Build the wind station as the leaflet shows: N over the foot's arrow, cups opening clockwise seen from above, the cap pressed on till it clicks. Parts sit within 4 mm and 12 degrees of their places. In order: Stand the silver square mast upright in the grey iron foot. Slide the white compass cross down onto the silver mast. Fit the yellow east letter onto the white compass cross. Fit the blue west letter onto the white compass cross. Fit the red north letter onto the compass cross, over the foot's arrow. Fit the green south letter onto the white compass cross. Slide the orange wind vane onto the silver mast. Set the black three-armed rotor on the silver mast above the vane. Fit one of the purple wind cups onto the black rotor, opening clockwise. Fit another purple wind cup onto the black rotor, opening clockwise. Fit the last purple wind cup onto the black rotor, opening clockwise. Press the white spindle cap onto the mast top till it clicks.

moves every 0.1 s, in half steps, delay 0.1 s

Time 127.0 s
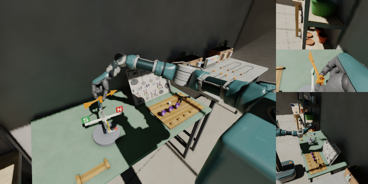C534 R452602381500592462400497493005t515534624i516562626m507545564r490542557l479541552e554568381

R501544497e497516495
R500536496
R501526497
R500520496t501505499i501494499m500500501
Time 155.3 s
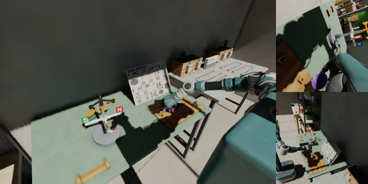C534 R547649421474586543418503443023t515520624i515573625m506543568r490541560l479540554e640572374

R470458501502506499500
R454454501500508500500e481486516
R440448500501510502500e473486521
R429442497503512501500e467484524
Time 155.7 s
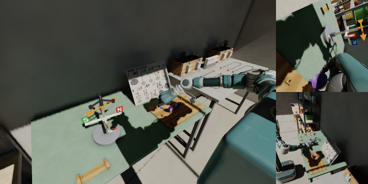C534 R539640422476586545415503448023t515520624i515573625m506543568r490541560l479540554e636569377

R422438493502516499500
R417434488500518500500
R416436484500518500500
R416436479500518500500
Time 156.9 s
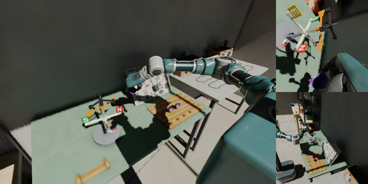C534 R489601404495586552401503485023t515521624i515573625m506544567r490541560l479540554e597560391

R435448436500518500500
R438450434501516502500
R447458436501514502500
R455464438502512499500
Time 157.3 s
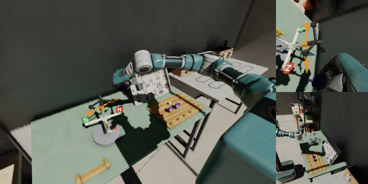C534 R478592393500586552400502496023t516521624i515573625m506544567r490541560l479540554e583557390

R463470441502510499500e438476490
R468476445500508500500e446480487
R475488452500506500500e459490489
R481500460500504500500e469498490
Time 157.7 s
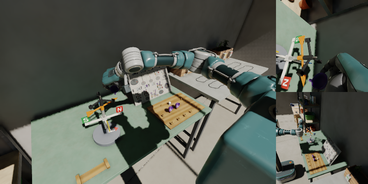C534 R470586380504586552400503504023t516521624i515573625m506544567r490541560l479540554e567552387

R489512474500504500500
R496516489
R500512496
R501506497
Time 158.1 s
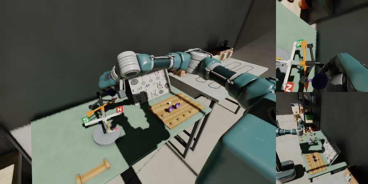C534 R468589377505586551400503506023t516521624i515573625m506544567r490541560l479540554e565553386

hold
hold
R499504498500498500500
R500510500501496497500
R500512500
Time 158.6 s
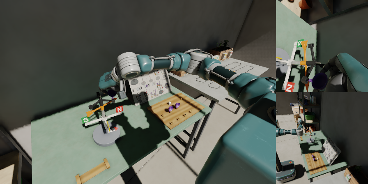C534 R468589377505586551400503505023t516521624i515573625m506544567r490541560l479540554e565553386

R499512498
R498510497
R500510496
R501510497
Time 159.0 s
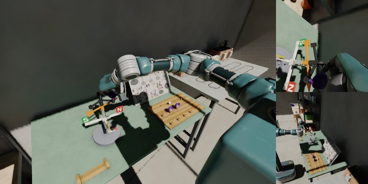C534 R468592378505585552400504504023t516521624i515573625m506544567r490541560l479540554e565555386

R501510497
R499508498500498500500
R499506498
hold
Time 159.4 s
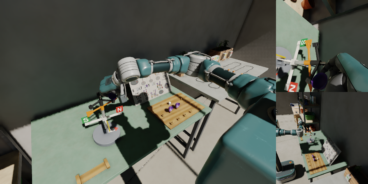C534 R468594378505586552400504503023t516521624i515573625m506544567r490541560l479540554e565556387

R501500497
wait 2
Rt500504500i500496500
Rt500501500i500499500
Rt500499500i500501500
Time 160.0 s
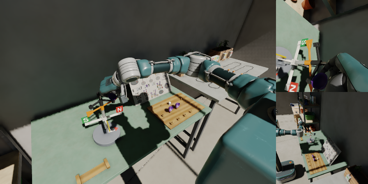C534 R468595378505586552400504503023t516521624i515573626m506544567r490541560l479540554e565556387

Rt500499500
Rt500498500i500502500
Rt500498500i500502500
Rt500494500i500506500m500500501r500500501l500500501
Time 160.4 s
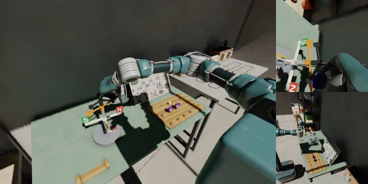C534 R468595378505586552400504503027t515518624i515575626m506544567r490541560l479540554e565556387

Ri500506500m500499504r500500502l500499502
Rm500499505r500500503l500499504
Rm500499505r499500503
R500498496m500500503
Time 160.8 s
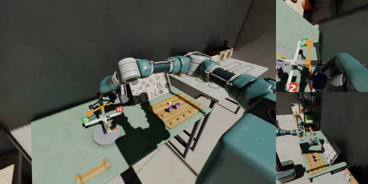C534 R468595378505586552400504503034t515513624i515581626m506543571r490541562l478539557e565556387

R499484494m500500502r500500502l501500502
R498468489r500500502
R501454486498504501500
R507448484496508500500r500499501
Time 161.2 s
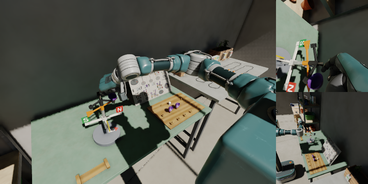C534 R468590377505586551400504503035t515513624i515581626m506543574r490541565l479539559e565555386

R530462499494518501500r500499501
R553486515489526502500t500499500i500501500e537490511
R564506527486534504500
R564516530486536504500
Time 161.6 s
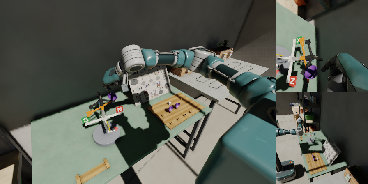C534 R476584378511589545402503517035t515512624i515582626m506543574r490540566l479539560e568551387

R559524530486536504500t500499500
R556526528487536505500
R553526527485536506500
R552526525486536508500
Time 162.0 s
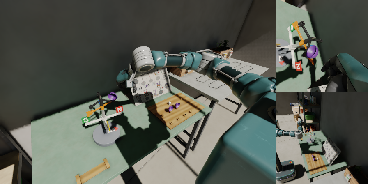C534 R490590385517594529411502545036t515512624i515582626m506543574r490540566l479539560e581556390

R550526526488536507500
R547526526489536509500
R546524524490536511500e547516501
R546526524490536511500e548516500
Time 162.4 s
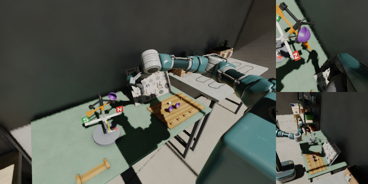C534 R501596391516597515426502567036t515512624i515582626m506543574r490540566l479539560e590561391

R546526524490536511500e547518498
R545528522491536512500e546520496
R545526522494536513500e545518494
R544526523494536513500e547518493
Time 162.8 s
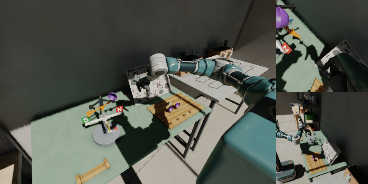C534 R510602396510599505446501584036t515512624i515582626m506543574r490540566l479539560e600564390

R543526521494536513500
R543526521494536513500
R544528520496536514500
R544528520497536515500
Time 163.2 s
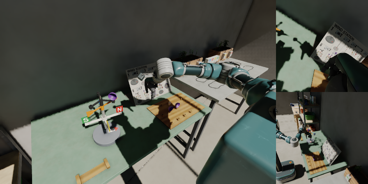C534 R518607401502600499467502594036t515512624i515582626m506543574r490540566l479539560e607567389

R543526519497536515500
R542526520499534514500
R542528520500534516500
R544530520500536516500
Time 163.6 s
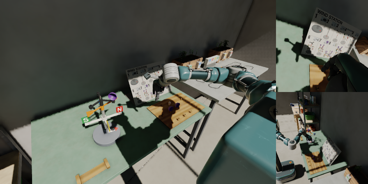C534 R527613406490599498492501600036t515512624i515582626m506543574r490540566l479539560e616570386

R544530520502536515500
R543530519504536514500e536502486
R543532519504536514500
R544532520506536515500
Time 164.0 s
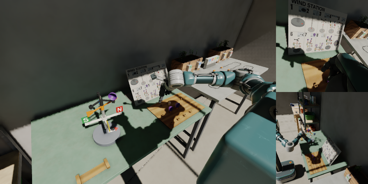C534 R536620411479598504518500598036t515512624i515582626m506543574r490540566l479539560e624573382

R544532520506536515500
R544532520508536514500
R547534521507536512500
R546538519507536512500
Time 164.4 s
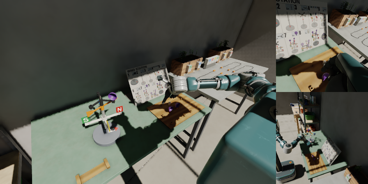C534 R546628417470594516546500589036t515512624i515582626m506543574r490540566l479539560e631575378

R545540522510536513500
R545540522512534512500
R544540520511532510500
R542538520510530508500
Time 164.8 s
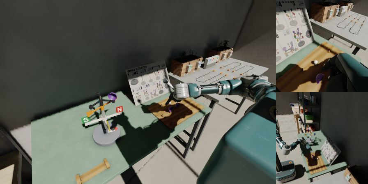C534 R555635422467590528565499576036t515512624i515582626m506543574r490540566l479539560e634577376

R537538520508528507500
R532536519508524507500
R525534515507520505500e495510499
R519534512506516503500e491510501
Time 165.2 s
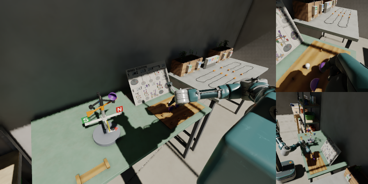C534 R563644427469586540578499562036t515512624i515582626m506543574r490540566l479539560e635581374

R508530509505510501500
R500528504
R496516500500502500500
hold
